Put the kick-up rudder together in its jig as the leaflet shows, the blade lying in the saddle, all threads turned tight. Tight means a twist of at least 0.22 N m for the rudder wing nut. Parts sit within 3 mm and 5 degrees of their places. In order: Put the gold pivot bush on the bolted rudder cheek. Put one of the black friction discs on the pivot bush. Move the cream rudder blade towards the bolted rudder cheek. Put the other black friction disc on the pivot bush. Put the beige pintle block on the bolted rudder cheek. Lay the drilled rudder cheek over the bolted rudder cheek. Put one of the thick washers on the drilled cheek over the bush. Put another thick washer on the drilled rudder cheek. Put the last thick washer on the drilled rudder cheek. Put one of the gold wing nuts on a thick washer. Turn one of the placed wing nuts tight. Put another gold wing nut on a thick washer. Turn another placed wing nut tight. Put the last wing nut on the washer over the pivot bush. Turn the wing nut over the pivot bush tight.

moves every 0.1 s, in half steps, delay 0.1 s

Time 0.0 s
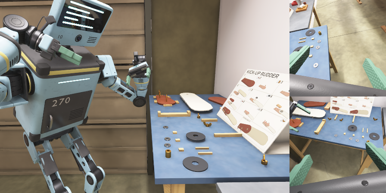C513 R440509421582551527539485409110e377534353 L490537484494545411409535524110e488580567

hold
R500496500 L500496500e499492507
R498484501e496484502 L500484500e497476520
R498470501499500498500e494470501 L498470501e495458525
R498458501e490458503 L498458501499500498500e495448525
R498450501e493450504 L498448501e499438523
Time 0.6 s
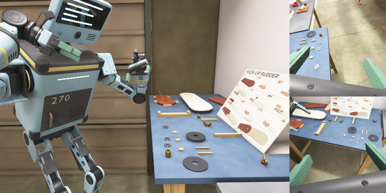C513 R439504422582550526538484409110e377530353 L490532484494545411409535524110e488575570

R498446501e494448506 L500446500e500436521
R498450501e491452505 L500448500e495442516
R498452501499500498500e488452507 L498450501499500498500e492444515
R498454501e485454506 L498454501e491448512
R498456501e483456507 L500458500e490452510
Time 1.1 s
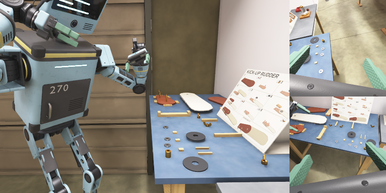C513 R439490422583550526538484409110e374516355 L490517484495545411410537523110e488558575

R500458500e481460508 L500458500e488452511
R500458500e481460510 L501456502e486450512
R498458501e476458511 L498458501e484450513
R500462500e474460512 L498462501500500500500e483450514
R501464497e474464514 L500462500e483448516
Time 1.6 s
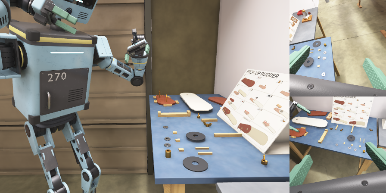C513 R438476422583550526539484409110e368502358 L489504484495544411410537523110e484541579

R503470496e470470516 L504470498e480450518
R504484495501500502500e467478518 L504484498501500502500e476458520
R506500494e479494511 L504500498502500504500e484474517
R505508497501500502500 L504506498e494490510
R504506498 L502504499
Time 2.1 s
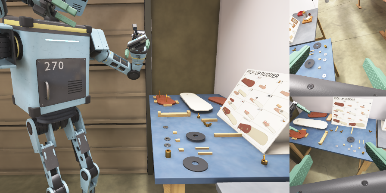C513 R439473421582551527539485409110e361498361 L490501484494545411409535524110e479532583

hold
L498496501500500500500
R498498501500502500500 L500498500500500500460
R500520491501506502500 L502520492502496504460
R499546478502510504500 L506548481504490507460
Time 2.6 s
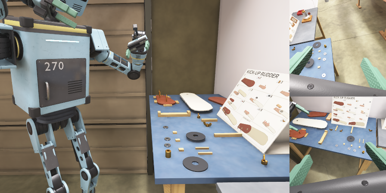C513 R440474421582551526538485409110e362498361 L490502484494545411409534523093e479532583

R499572464503516505500 L507572471506484511460
R499590455505520504500 L509586466506482515469
R499600453505522504500 L511596465506480515500
R498602451505522504500 L512598464506478515500
R498600451505522504500 L512598464506478515500e467550477
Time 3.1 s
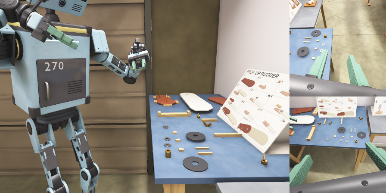C513 R440497410583554514523491403110e348510361 L493525475502550414403522510041e473540582

R498600451505524504500 L512598464504478516500e464552472
R498602451505524504500 L512598464504478516500e461550471
R497600452504522503500 L512598464505478513500
R497600452504522503500 L511596465505478513500
R498602451504524503500 L509594466503478514500
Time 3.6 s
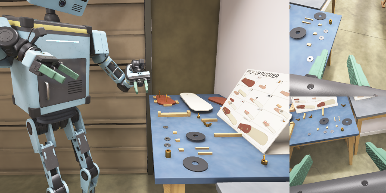C513 R439525397583556499502496400110e330521365 L495552465512555417401507491041e463554575

R498598454504524503500 L510574472501482511500
R497594456503522501500 L506552481502488508500
R497574465503516501500e480520518 L504526491
R498552476503512501500e488512511 L501508497
R499528485
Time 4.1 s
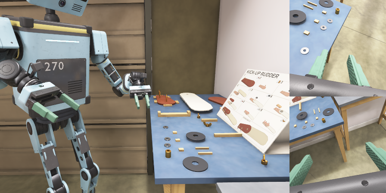C513 R439548386581557486483500401110e322529372 L497567459517558420402500479041e456561568

L500502500500498500500
hold
L500498500
hold
hold
B502499500
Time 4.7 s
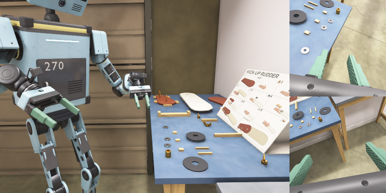C513 R438551385580558485481500402110e321530372 L497567459518558420402500478041e455561568

B509495498
B520489496
B531483494
B541478493
B548474492
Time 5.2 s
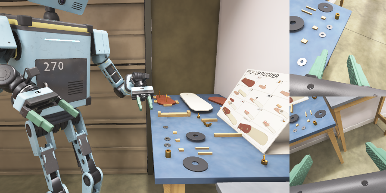C513 R442550374580557483480500402110e323530365 L501567448517557420402500480041e460561559

B552471491
B554470490
B553471490
B549473491
B542476493
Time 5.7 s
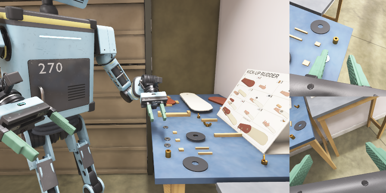C513 R451551341579558481476500403110e332530337 L513567413514558419401500483041e475561527

B534481494
B524487495
B513493497
hold
hold
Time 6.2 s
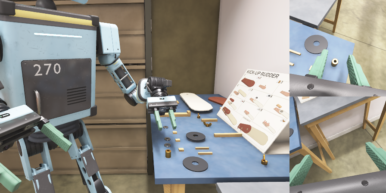C513 R455551325579558480475500403110e336530321 L518567395512558419401500485041e484561507

hold
hold
hold
hold
hold
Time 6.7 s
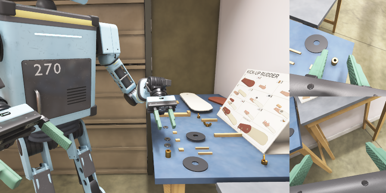C513 R455551325579558479475500403110e336530321 L518567396512558419401500485041e484561507

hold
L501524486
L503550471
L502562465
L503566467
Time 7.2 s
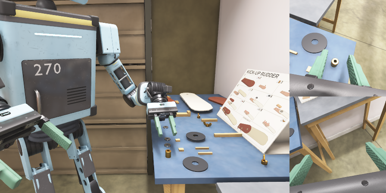C513 R455551326579558479475500403110e336530321 L518574392512558419401500485041e482563505

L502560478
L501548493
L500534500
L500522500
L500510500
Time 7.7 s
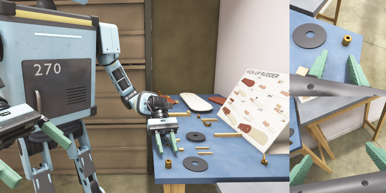C513 R455551326579558479475500403110e336530321 L518587388512558419401500485041e479565501

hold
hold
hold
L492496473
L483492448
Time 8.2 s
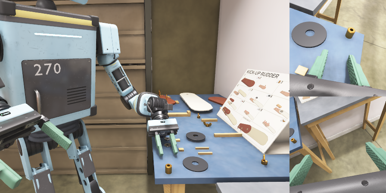C513 R455551326579558479475500403110e336530321 L518588388512558419401500485041e479565501

L482492437
L487496439
L496500446
L501504456
L505506468498500501500
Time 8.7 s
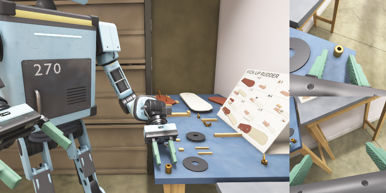C513 R455551326579558479475500403110e336530321 L515587372512558419401500485041e478567487

L504504478
L501502488
hold
hold
L500500500500500500460
hold
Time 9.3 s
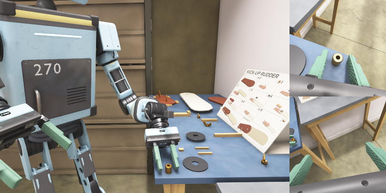C513 R455551326579558479475500403110e336530321 L516588368512557419401500485041e479567482

hold
hold
hold
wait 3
L501466502
L499432503
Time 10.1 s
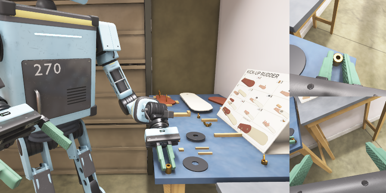C513 R455551326579558479475500403110e336530321 L516588368512557419401500485019e479567482

L500410509
L503410523502498499500
L513430554504490503500e509496520
L521460584507480505500
L523486601507476505500
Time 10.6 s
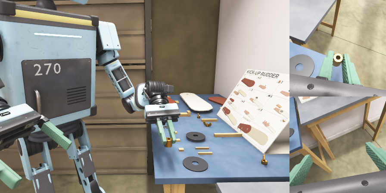C513 R455551325579558479475500403110e336530321 L517567374514558420402499482019e483565483

L523498606507474505500
L527504608507474505500
L526504607506476503500
L524506608506476503500
L525506609506474503500
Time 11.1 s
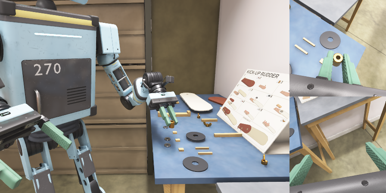C513 R455551326579558479475500403110e336530321 L524565402529564429409497459019e478565503

L525504609506474503500
L525504609505474502500e460488565
L524504608505474502500
L523504610505474502500
L521502611503474501500
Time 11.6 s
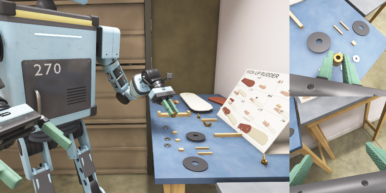C513 R455551326579558479475500403110e336530321 L530566432543569442421498439019e469562522

L519504610503474501500
L516504610503474501500
L514504611504474498500
L508504612504474498500
L505502611502474499500
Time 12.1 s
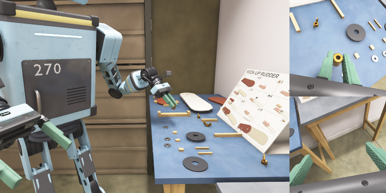C513 R455551326579558479475500403110e336530321 L536566462556570456438499421019e453556536

L503502610501474497500
L501502611501474497500
L496502611501474497500
L494502610501474497500
L489502610500474496500
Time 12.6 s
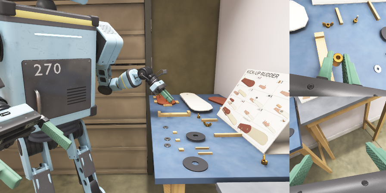C513 R455551326579558479475500403110e336530321 L536567493566569471459501409019e434551542

L488500609500474496500
L486500610500474496500
L486500608499474494500e448478496
L485502611499474494500
L485502611499476494500
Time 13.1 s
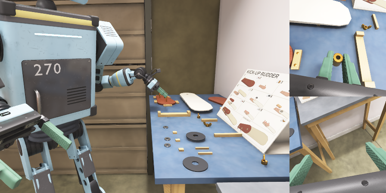C513 R455551326579558479475500403110e336530321 L533567524574566488483502402019e418545541

L486500608500476491500
L486500608500476491500
L486500605498476492500
L487500598498478492500
L488500575499482494500
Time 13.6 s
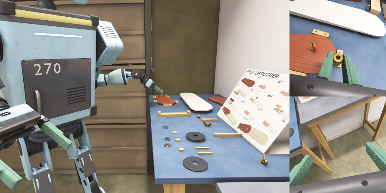C513 R455551326579558479475500403110e336530321 L529567554580560505505501400019e410542540

L493500549500488496500
L497498524
hold
L500500500
hold
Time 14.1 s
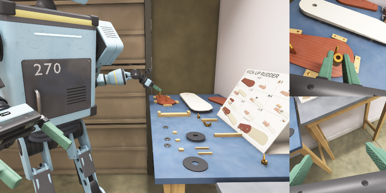C513 R455551326579558479475500403110e336530321 L527566566581558512515500401019e409542540

L502500499
L519500501
L537502505
L545504508
L545504508
L535510506
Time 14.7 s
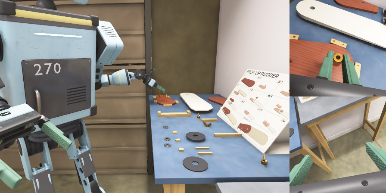C513 R455551326579558479475500403110e336530321 L536567567581558512514500401019e418544543

L522516504
L512512501
hold
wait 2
L499500503
L499502503
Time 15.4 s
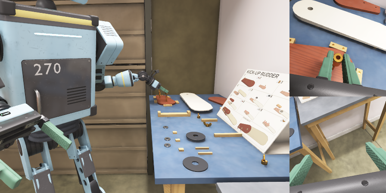C513 R455551326579558479475500403110e336530321 L540570567581558512515500401019e421545543

L501504502
L503508501
L502510499
L502510499
L500506500
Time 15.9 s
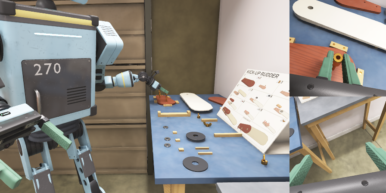C513 R455551326579558479475500403110e336530321 L540571568581557512515500401019e421546542

hold
hold
L499518498
L499538498
L500544500e501510490
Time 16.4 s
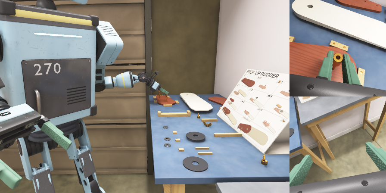C513 R455551326579558479475500403110e336530321 L540575568581558512514500401019e421547541

L500542500e502506495
L500534500
L500526500
L500512500
hold
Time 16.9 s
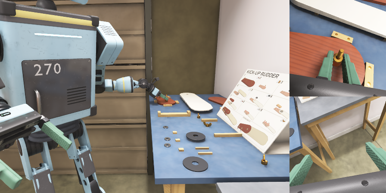C513 R455551326579558479475500403110e336530321 L540584568581557512515500401019e422549540

hold
hold
L500500500500500500515
hold
hold
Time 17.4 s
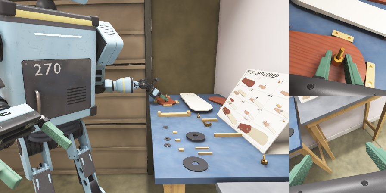C513 R455551326579558479475500403110e336530321 L540584568581558512515500401033e422549540

hold
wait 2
L500468500
L499432498500500500540
L500414491500502500540
L503418476501506502540
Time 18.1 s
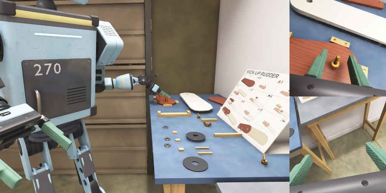C513 R455551326579558479475500403110e336530321 L540575567581558512514500401050e421547541

L507450442501516506539
L509486407502524508500
L512500391502528508500
L511502390502530508500
L511502390502530508500e523490517
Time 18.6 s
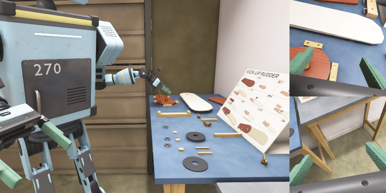C513 R455551326579558479475500403110e336530321 L542566546578562498495502400096e422543545

L511502390501530506500e527492517
L508502389501532506500e535500511
L508500389501532506500e541500512
L509500391500530504500
L509500391499530503500
